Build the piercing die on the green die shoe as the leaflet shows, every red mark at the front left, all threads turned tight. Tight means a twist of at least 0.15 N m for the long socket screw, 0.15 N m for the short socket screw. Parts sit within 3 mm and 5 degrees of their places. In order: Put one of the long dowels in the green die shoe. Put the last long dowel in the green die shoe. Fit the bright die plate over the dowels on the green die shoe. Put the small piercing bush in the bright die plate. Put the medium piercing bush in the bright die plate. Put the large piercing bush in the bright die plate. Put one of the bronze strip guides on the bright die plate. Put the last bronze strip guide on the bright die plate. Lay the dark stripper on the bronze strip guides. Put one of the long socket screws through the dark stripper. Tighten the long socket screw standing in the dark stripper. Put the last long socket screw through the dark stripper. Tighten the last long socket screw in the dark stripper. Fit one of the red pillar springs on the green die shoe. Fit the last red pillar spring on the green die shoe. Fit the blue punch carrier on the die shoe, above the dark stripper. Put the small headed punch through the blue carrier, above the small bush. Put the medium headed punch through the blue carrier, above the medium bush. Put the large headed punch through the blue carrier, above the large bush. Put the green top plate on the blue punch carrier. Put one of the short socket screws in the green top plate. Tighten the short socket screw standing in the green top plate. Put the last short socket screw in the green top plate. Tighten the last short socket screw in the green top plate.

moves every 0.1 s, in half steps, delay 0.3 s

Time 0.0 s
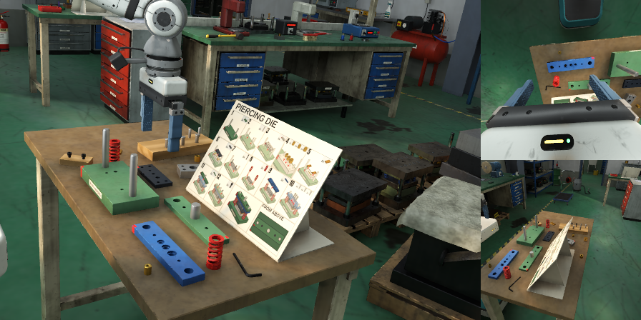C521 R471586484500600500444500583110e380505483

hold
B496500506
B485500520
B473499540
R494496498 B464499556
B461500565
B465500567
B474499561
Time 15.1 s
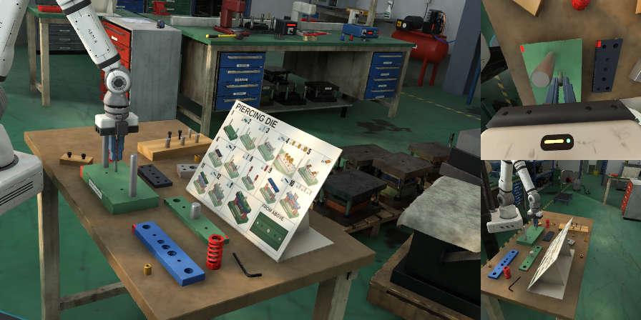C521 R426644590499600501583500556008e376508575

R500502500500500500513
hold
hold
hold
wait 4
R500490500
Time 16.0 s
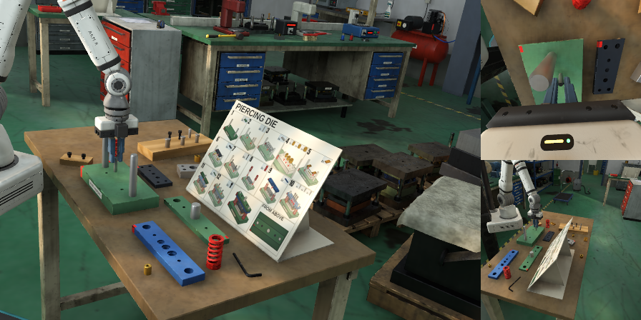C521 R426645590499600501583500556021e376509576

R500472500
R500452502
R502434504
R511428520500496500507
R525432547500486500500
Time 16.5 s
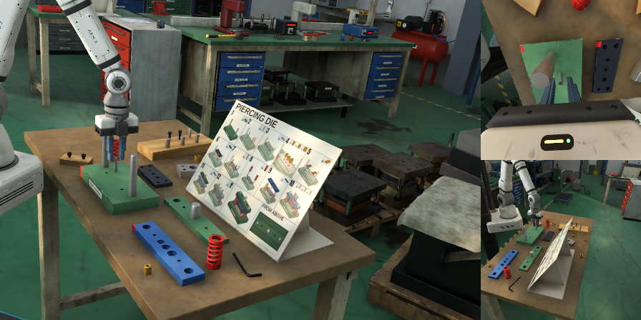C521 R426641590499600501583500556021e371507574

R538446571500478500500
R546462585500474500500
R547474591500470502500
R547478593502466502500
R547482591502464500500
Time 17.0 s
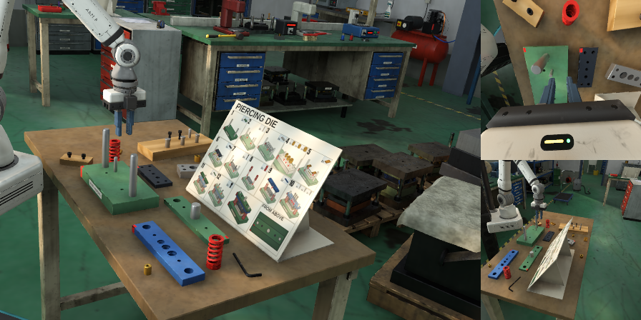C521 R433624601500600501576500565026e367506576

R547486589500464498500
R546494587500464498500
R544500587502464500500
R544504585502462500500
R544508585500462500500
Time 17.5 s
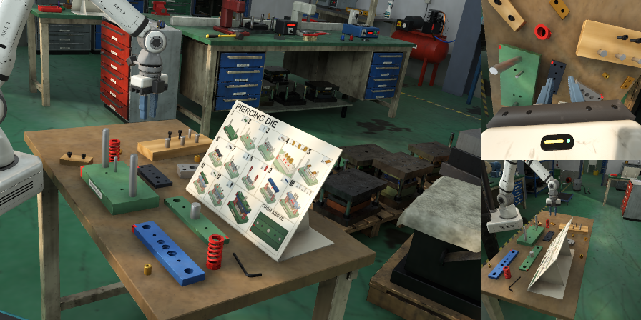C521 R446619626499600500551501586028e379511587

R542516587500464500500
R543522589502464500500
R543526589502464498500
R541532589500466498500
R541538589500468500500
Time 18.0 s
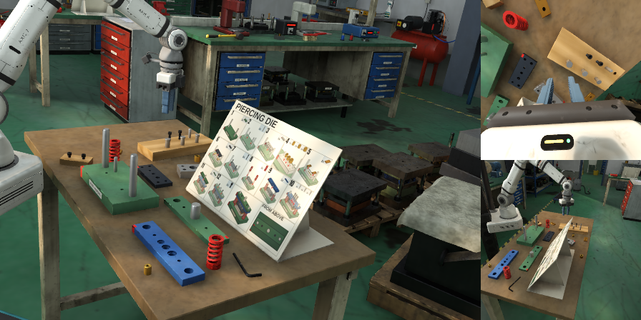C521 R459622652499600500515500599028e392522602

R541540589502472500500
R536540577502478498500
R526540561502484498500
R517540538500490500500
R510538516
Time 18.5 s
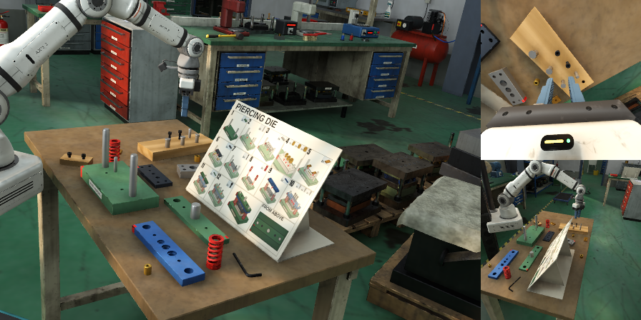C521 R469631673499600500489500599028e404541618

R502526504
hold
hold
R500500498
hold
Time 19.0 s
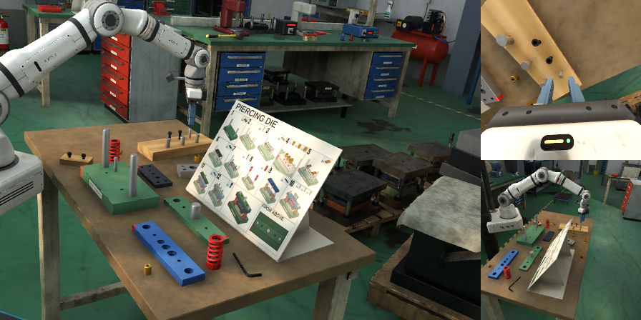C521 R472640680499600499483501599028e407549623

R500504498
R500514500
R500524500
R500528500
R500526500
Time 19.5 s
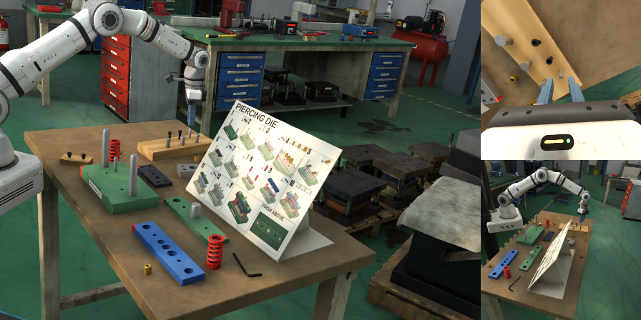C521 R472641680499600499483500599028e407549623

R500522500
R500516500
hold
hold
R500498498500500500472
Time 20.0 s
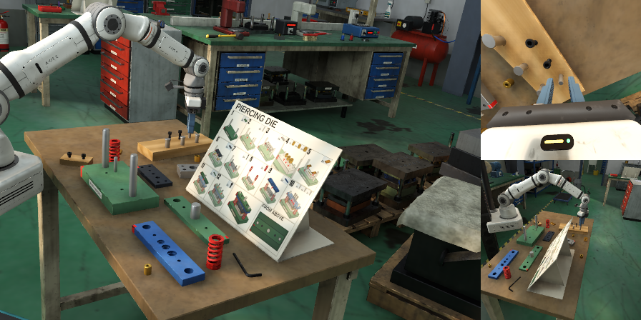C521 R472648680499600499483501599028e409551624

hold
R500500500
hold
hold
hold
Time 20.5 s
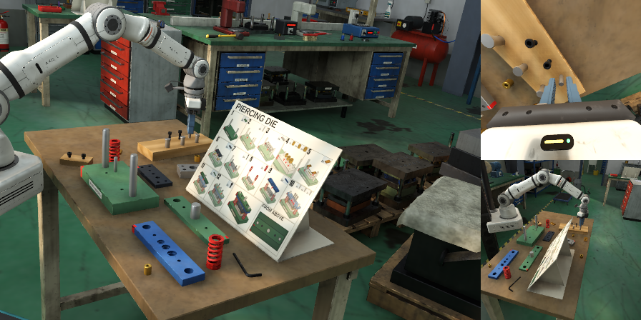C521 R472648680499600499483501599009e409552624

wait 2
R498484500
R498470500
R500460500
R500456498
R498446490
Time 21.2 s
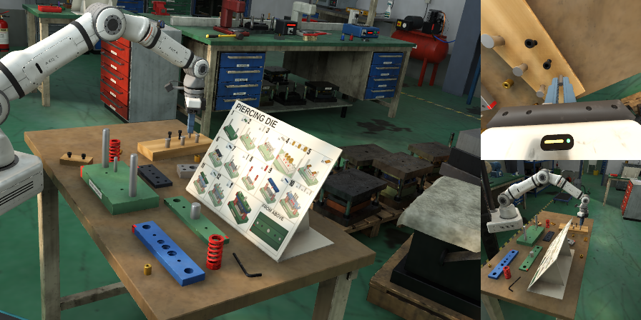C521 R472646680499600499483501599008e408550624

R497442476500496500500
R494450446500488500500
R488466418500482500500
R487472402500478500500
R487474398500474500500
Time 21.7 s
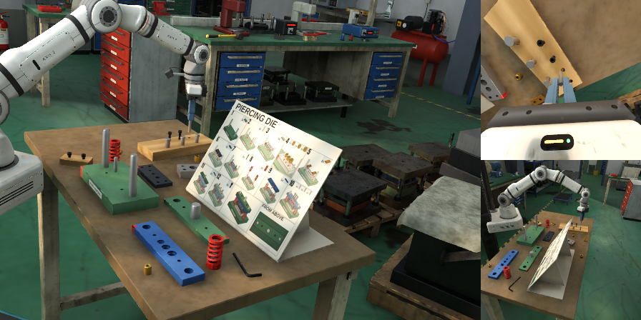C521 R471633677499600499481500598008e405541618

R487478398500470500500
R485480398498468500500
R483482397498466500500
R481486399498466502500
R479490399500466502500
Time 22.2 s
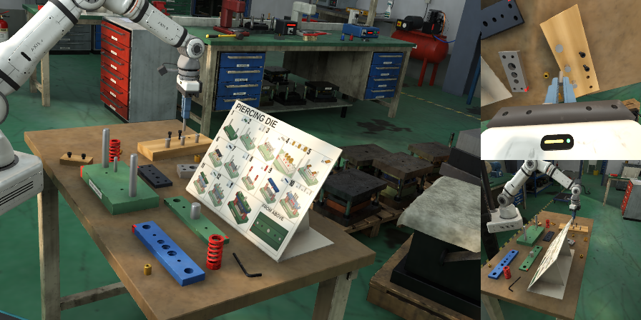C521 R468626650500600500458500591008e397526602

R477494399500464500500
R475500399498464500500
R473504401498464500500
R473508403498464500500
R469512401498464500500
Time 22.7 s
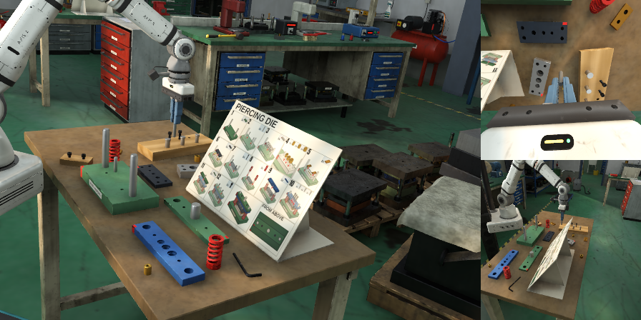C521 R461623620499600500428500570008e389516587

R467516401500466500500
R467518403500468500500
R467518403498468500500
R467518405498470500500
R467518405498474500500
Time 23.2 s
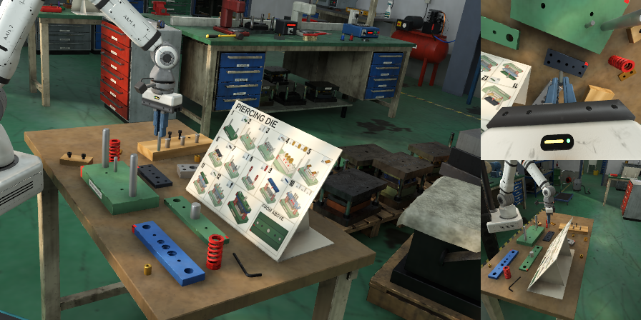C521 R453627594500600500410500543008e382511576

R467520409498478500500
R472526425498484502500
R481532447498490502500
R491534472498494500500
R496530490
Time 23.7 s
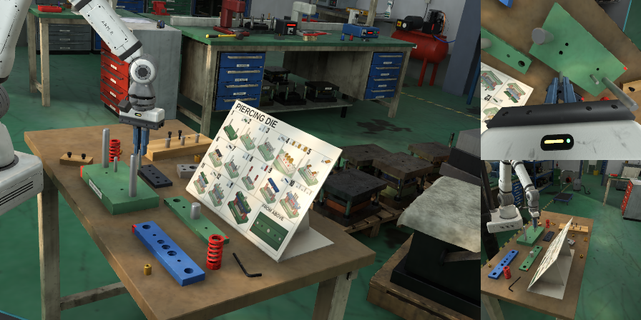C521 R444633570499600500402500522008e378509568

R500518500
hold
hold
hold
R500504500
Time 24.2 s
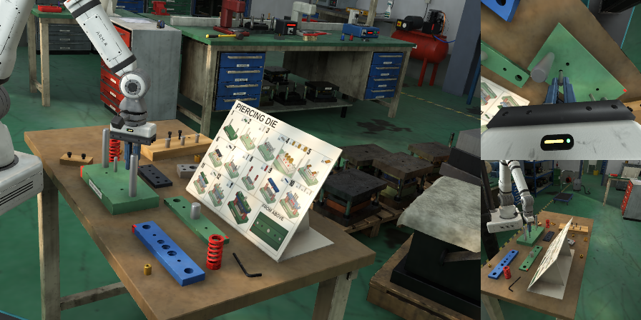C521 R443639566499600499402500519008e381510567

R500510500
R500510500
R500510500500500498500
R500510500
R500512500
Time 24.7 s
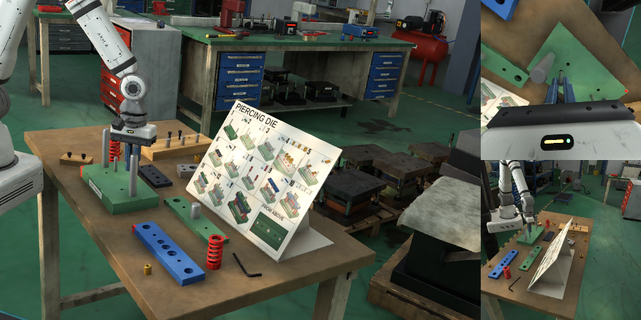C521 R443641566499600499402500519008e382511567

R500514500
R500516500
R500510500
hold
hold
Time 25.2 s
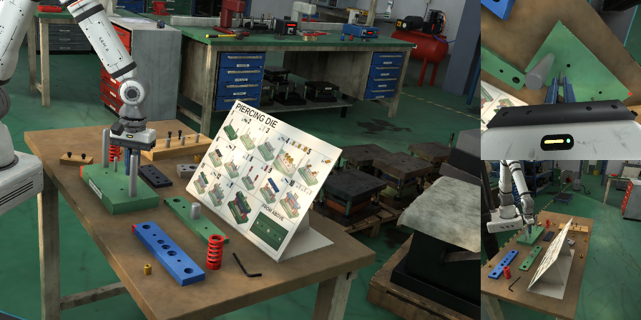C521 R442644566500600499402500519008e385512567

R500502500500500500512
hold
hold
hold
hold
hold
